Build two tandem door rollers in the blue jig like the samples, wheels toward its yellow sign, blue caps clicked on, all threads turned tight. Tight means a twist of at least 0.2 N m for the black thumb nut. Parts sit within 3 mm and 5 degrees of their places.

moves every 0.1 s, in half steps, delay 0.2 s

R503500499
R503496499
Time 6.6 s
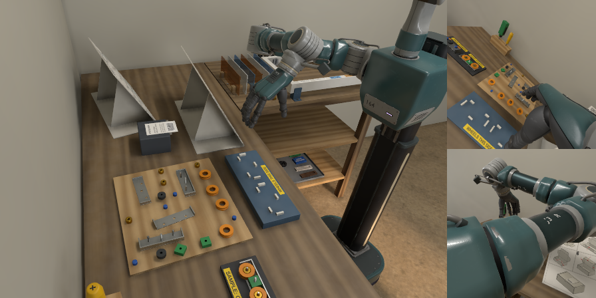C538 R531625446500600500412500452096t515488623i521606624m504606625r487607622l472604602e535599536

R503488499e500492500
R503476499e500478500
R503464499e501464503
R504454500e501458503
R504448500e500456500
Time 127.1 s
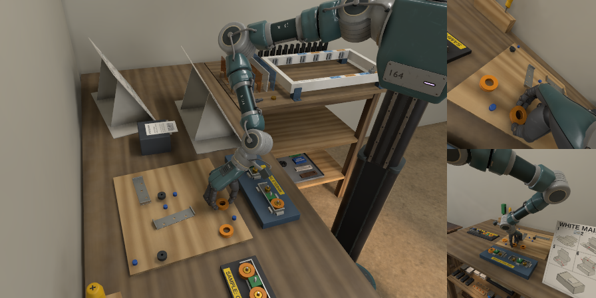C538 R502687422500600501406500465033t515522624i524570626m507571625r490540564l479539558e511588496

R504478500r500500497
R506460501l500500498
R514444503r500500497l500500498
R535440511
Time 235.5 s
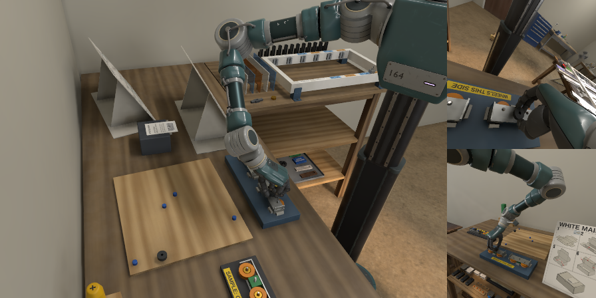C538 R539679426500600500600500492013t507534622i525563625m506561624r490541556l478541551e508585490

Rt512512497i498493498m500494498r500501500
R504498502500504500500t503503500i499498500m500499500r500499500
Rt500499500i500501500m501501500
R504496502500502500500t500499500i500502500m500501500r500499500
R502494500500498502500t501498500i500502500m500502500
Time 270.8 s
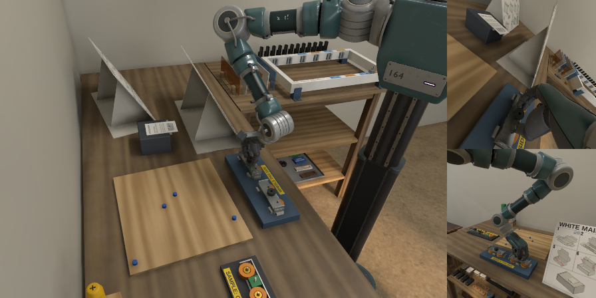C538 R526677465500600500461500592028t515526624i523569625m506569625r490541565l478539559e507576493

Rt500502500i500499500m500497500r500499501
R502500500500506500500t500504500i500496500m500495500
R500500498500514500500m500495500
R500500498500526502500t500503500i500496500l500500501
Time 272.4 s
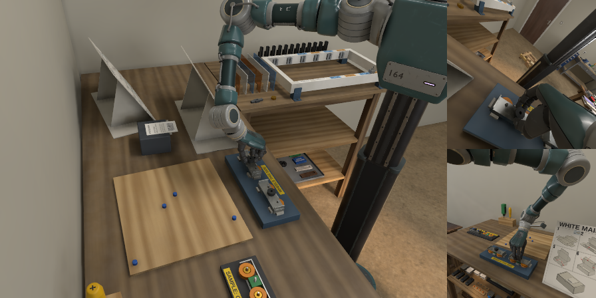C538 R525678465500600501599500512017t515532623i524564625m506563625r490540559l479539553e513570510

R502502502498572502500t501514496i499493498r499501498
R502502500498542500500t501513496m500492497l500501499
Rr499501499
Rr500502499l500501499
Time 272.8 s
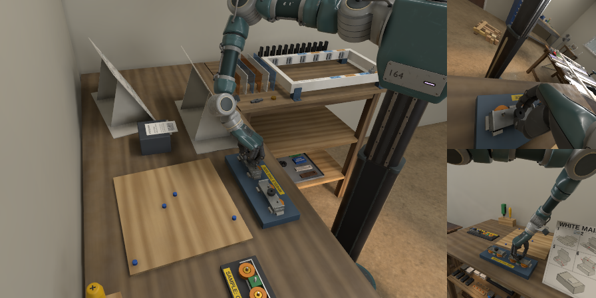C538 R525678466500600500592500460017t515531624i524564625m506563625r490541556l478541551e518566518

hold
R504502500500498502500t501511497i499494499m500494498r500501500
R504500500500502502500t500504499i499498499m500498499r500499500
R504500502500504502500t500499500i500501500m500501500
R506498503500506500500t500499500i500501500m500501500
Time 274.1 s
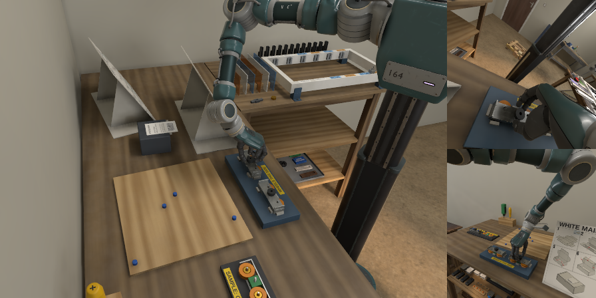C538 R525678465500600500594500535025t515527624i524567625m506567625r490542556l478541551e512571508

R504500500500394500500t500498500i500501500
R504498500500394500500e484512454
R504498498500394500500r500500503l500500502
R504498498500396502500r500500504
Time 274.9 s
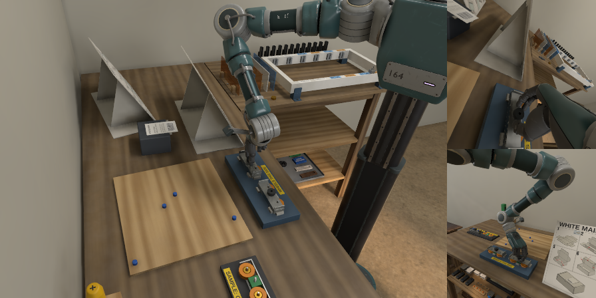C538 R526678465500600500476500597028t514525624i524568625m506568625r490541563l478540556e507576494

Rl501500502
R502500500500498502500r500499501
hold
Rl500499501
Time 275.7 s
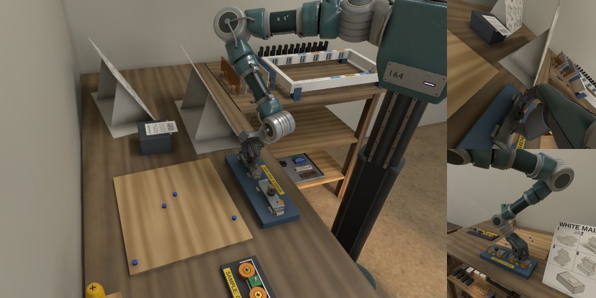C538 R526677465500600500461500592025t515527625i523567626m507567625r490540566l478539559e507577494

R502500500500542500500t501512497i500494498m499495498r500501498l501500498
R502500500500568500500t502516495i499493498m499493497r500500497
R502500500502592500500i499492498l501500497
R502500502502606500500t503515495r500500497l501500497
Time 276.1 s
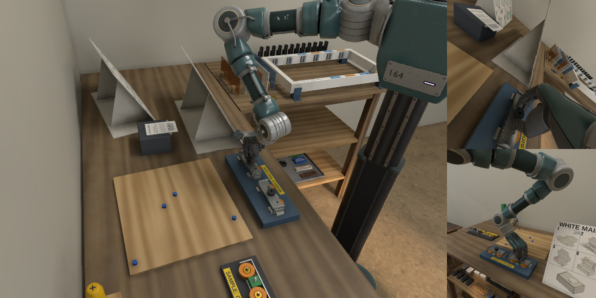C538 R526678465500600500482500598019t514531624i524565625m506565625r490540565l479539559e507576494

R502502502500610500500r500500497
R502502502500610500500t503514496r500500497l500500498
R502502502500610500500r500500497l500500498
R504502502500610500500
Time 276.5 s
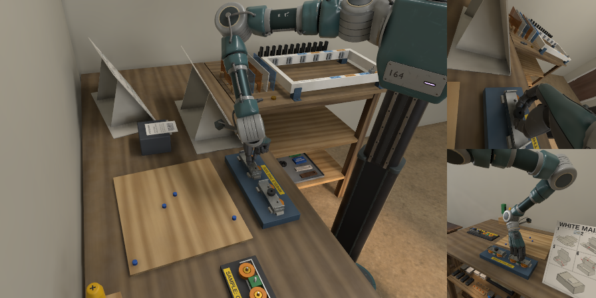C538 R525678465500600500553500585018t514531624i524565625m506564625r490540561l479539556e509574500

R504502504500610500500r500501497l500501498
R504502504500608500500
R504502504500606500500
R504502504500592500500t502513496i499494498m500496499r499501499l500501498
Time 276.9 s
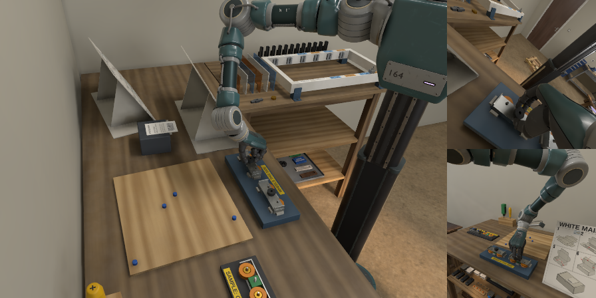C538 R525678465500600500599500514018t515531624i524564625m506563624r491540558l479540553e513570511

R504502504500572500500
R504502502500542500500t503512497
Rr500501499l500501499
R506502503t504513496m500495498
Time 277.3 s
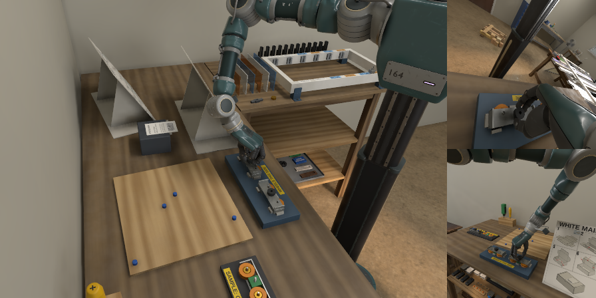C538 R524678466500600500593500463018t514531624i524565625m506564625r490541557l478541551e518566518

R506502503500498502500
hold
Rt503514496i499492498m500494498r500501500
Rt502512497i499494499m500495499
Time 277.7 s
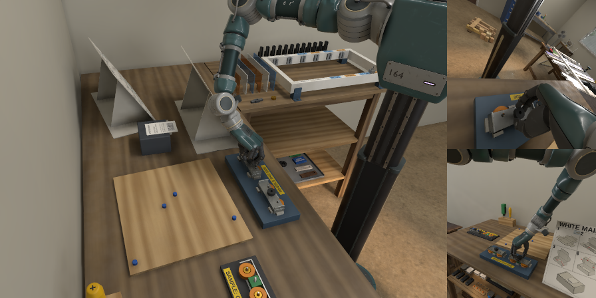C538 R524678465500600500592500461018t515531624i524565625m506564625r490542556l478542551e518566518

R506500505500502500500t501504499i500498499m500498499
R506498505500506500500t500499500i500501500m500501500r500499500
R506498505500508500500t500499500i500501500m500501500
R506496503500500500500t501498500i500502500m500502500
R506496501500464500500t501498500i500503500m500502500
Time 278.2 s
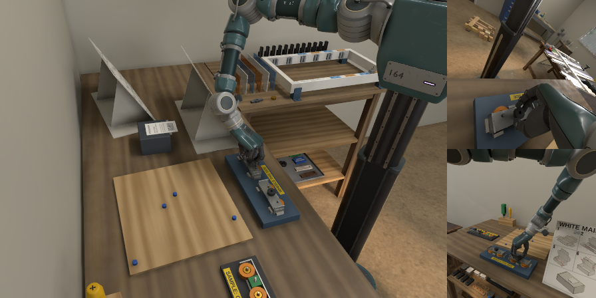C538 R524678466500600500591500458021t514530624i524566625m506565625r490542556l478542551e518565519

R504498498500422500500t501498500i500502500
R502500496500398500500e467526447
R502500496500394500500i500499500
R502498496500394500500t500499500r500500501l500500501
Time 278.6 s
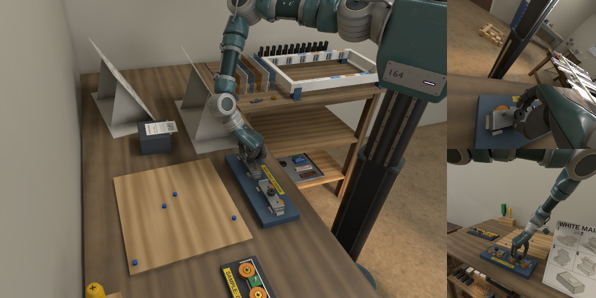C538 R525678466500600500600500490026t515527624i524568625m506567625r490542556l478542551e515569514

R504500500500394500500i499500500m500501500r500499502l500498503
R504500500500392500500t500498500i500501500r500501504l500499503
R504500500500392500500i500501500r500499505l501498505e480514450
R504498498500394500500r500499503
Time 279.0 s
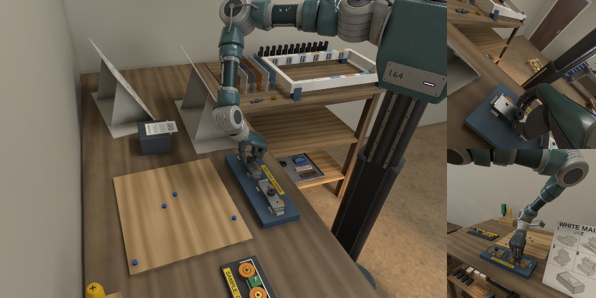C538 R525678465500600499580500560026t515526624i524568625m506568625r490541557l478541552e510573503

R502498498500396502500r500500502l500500503
R504500500500396502500r500500502l500500502
R506500503500398500500
R506498501500412500500m500501500r500500502l500500502e495502486
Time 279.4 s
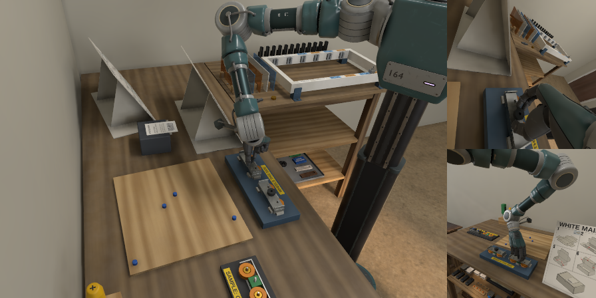C538 R525678465500600500508500600028t515525624i524569625m506568625r490541562l478540557e508576496

R504498498500432502500r500500502
R502498498500460502500l501500501
Rr500500502
hold
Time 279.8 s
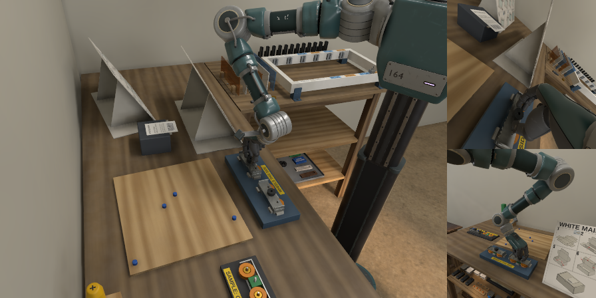C538 R526677465500600500459500591029t515525624i524569625m506569625r490541564l478540559e507576493

Rr500499501l500499501
Rt500502500i500498500m500498500
R502500498500506500500t500504500i500495500m500495500
R500500498500514500500
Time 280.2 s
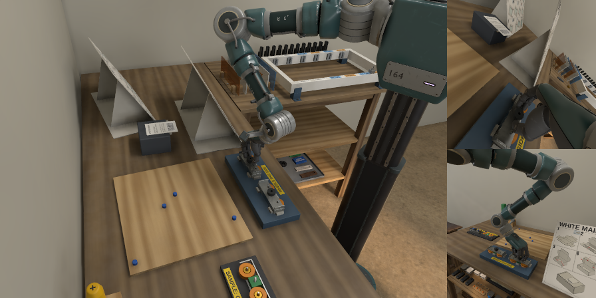C538 R526677465500600500458500591028t515525624i524568625m506569625r490540566l479539560e507576493

R500500498500526500500t500504500i500496500m500496500
R502500500500542500500t501509498i499496499m500496499r500500499l500500499
R502502500500568500500t502523492i498489496m500490495r500500497l501500497
R502502500502594500500t504530487i497485494m499486493
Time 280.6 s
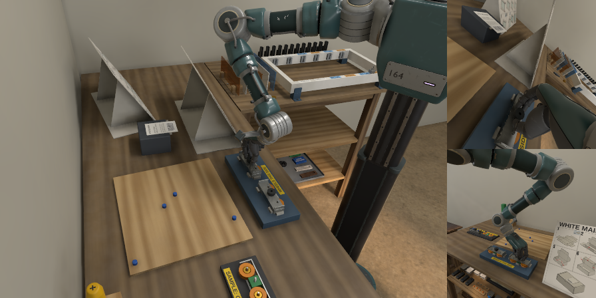C538 R525678465500600500475500597020t515529624i524564625m506565625r490540566l478539560e507576494

R502502500502608500500t504526490i498488496m499488495r500500497
R502502502500610500500i498487496r500500497l501501497
R504502502500610502500t504523492
R504502502500610500500t503520493i498488496m501490496r500500497
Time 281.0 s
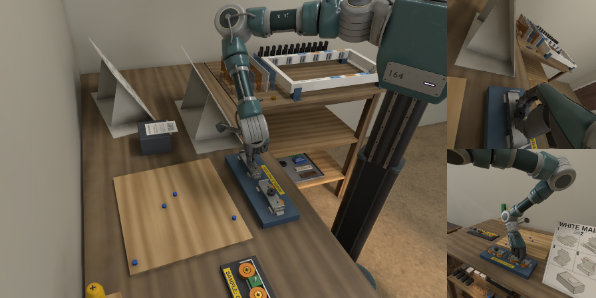C538 R525678465500600500544500590016t514532623i524563625m505563624r490540562l479539556e508575498

R504502502500610500500t503518494i498490497m501491497r500500497l500500498e518482546
R504504502500610500500t502515495i499492498m500494498l500500498
R502504502500608502500t502513496i499494498r500501497l500500498
R502502502500606502500t502511497m500495498l500501498
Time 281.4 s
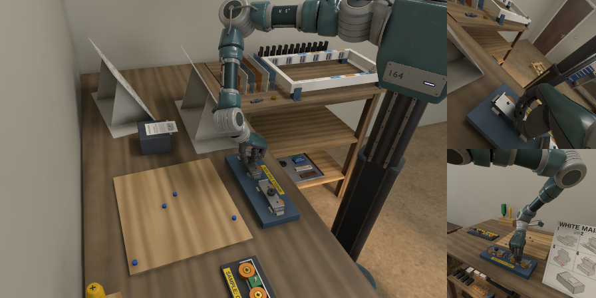C538 R525678465500600501595500533017t515531624i524563625m506563625r491540559l479540553e512572508

R502502502498592500500
R502502502498572500500t502513496i498493498m500494498r499501499
R502502502500542502500t503514496i498492498m500493498l500501499
R502502500500516502500t503515496r499502499
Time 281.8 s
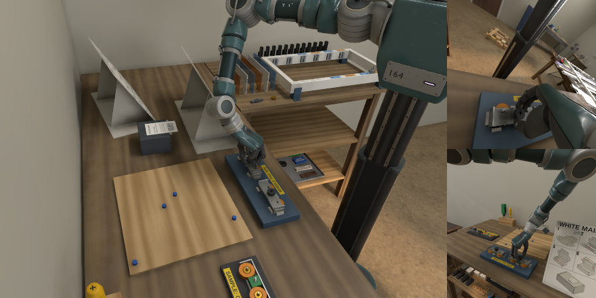C538 R525678466500600500594500465017t514531623i524564625m506564625r490541557l479541551e517567517

Rt503516495i499491497m500492497
Rt503515495
Rt502511497i499493498m500494498
R504502502500502500500t500504499i499498499m500498499
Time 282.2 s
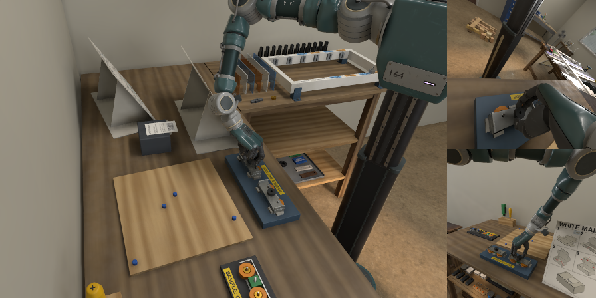C538 R524678466500600500592500461017t515532624i525564625m506564625r490542556l478542551e518566518

R506500503500506500500t500499500i499501500m500501500r500499500
R506498503500508502500t500499500i499502500m500501500
R506496503500500502500t500498500i500502500m500502500
R504498500500462500500t501498500i500502500m500502500
R504498498500422500500t501497500i500502500m500502500
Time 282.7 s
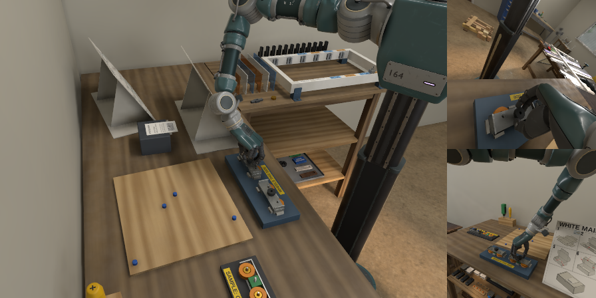C538 R525678466500600500590500457021t514530624i524566625m506566625r490542556l478542551e519565519

R504500496500398500500t500498500m500501500e467524447
R504500496500394500500r500500501l500499501
R502498498500392500500t500499500r500499504l500500503
R504500500500394500500l500499503
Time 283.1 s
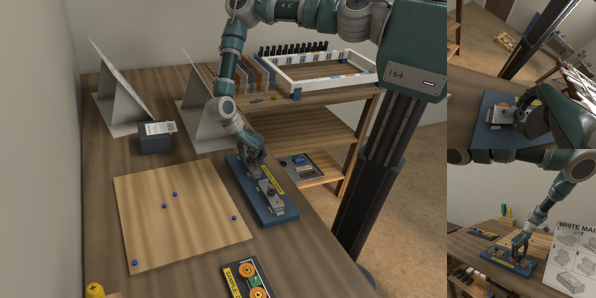C538 R525678466500600500600500509026t515527624i524568625m506568625r490541556l478542551e513570510

R504498498500394500500t500498500i500501500r500499506l501497504
R504498498500394500500l501498505
R504500498500394500500m500501500r500500504
R504500500500396500500r500501503e487510461
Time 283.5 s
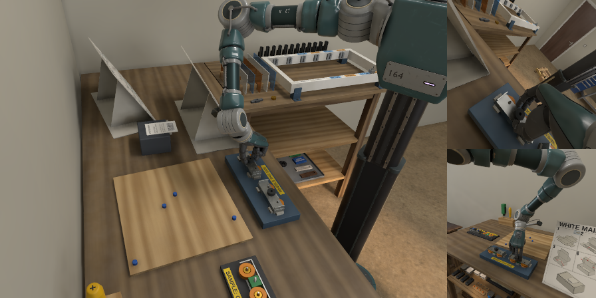C538 R525678465500600500567500574027t515526624i524568625m506568625r490540561l479539555e509574501

R504500500500396500500r500500502l500500502
R504498500500398502500t500500501r500500502
R506498501500412502500
R506498501500432500500
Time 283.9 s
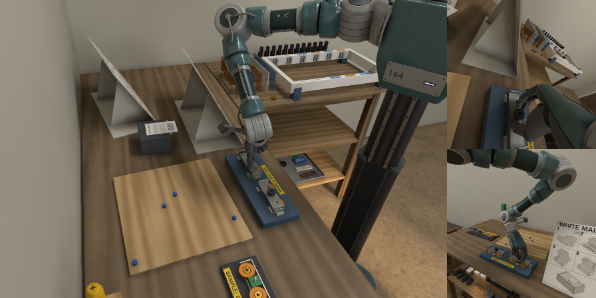C538 R525678465500600500489500599029t515525624i524569625m506569625r490540565l479539559e507576495

R502500500500460500500
R502500500
hold
hold
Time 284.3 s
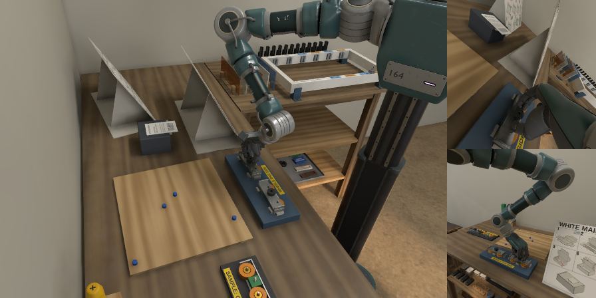C538 R526678465500600500458500591029t515525625i524569625m506569625r490540566l479539559e507577494

R502500498500506500500t500506500i500496500m500495500
R502500498500514500500
R502500498500528502500i500496500m500495500
R502500500502542502500t500503499i500499500m500499500
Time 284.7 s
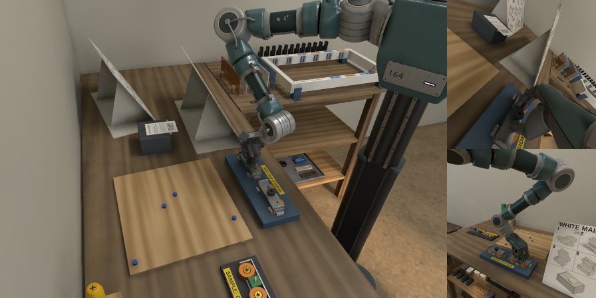C538 R526678465500600500460500592025t515527625i524567625m506567625r490540566l479539559e507577494

R502500500502568500500t502510497i499496499m500496498r500500498l500501499
R500502500500594500500t503518494i499493498m499493497r500500497l501500497
R500502500500608500500l501501497
R500502502500612500500i499493498m499493497r500500497e507484529
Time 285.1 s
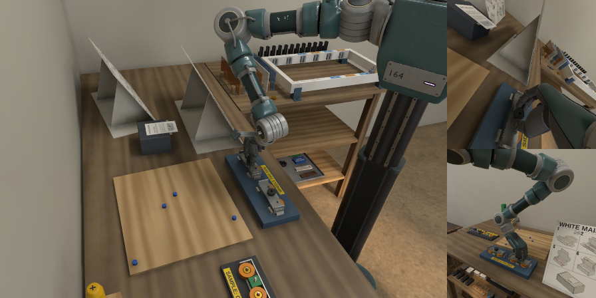C538 R525678465500600500506500600019t514531624i524565625m506564625r490540564l479539558e508577495

R502502504500612500500t504517495i498492498m500492497r500500497l501501498
R502502504500610502500t504517494l500500498
R502502504500610500500r500500497l500500498
R502502504500612500500
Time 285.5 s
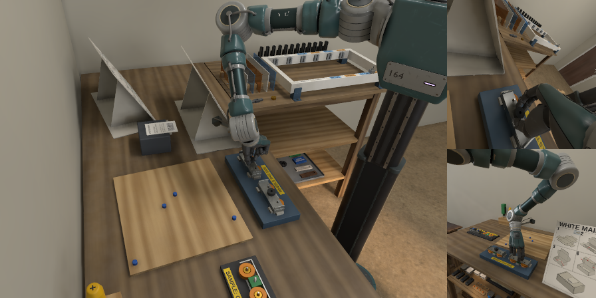C538 R525678465500600500574500567018t514532624i523565625m506564624r490540561l479540555e510574502

R502502504500612500500r500501497l500501498
R504502504500608500500
R504500504500594500500
R504500504500574502500t503518494i499491497r500501498l500501498
